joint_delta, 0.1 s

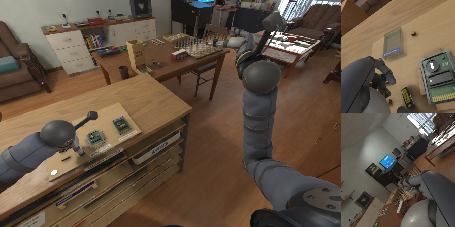R joints 33 26 6 135 1 -80 103, 553 -337 389, 95 32 -1, 32 -94 10, 96, tips 15 -12 123, 21 106 124, 4 106 125, -13 107 122, -28 104 102. L joints 55 46 -62 115 31 -104 90, 528 239 37, 0 0 -100, -80 -60 0, 25, tips 17 -19 107, 16 -75 108, 6 -43 74, -10 -40 66, -22 -39 60. Torso joints 644. Base. Camera 128 -25 529, 68 -22 -70, -30 -95 0

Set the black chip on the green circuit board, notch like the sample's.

R500500500500500500500500 L494500498498494506502501t500500500i500500500m500500500r500500500l501500500
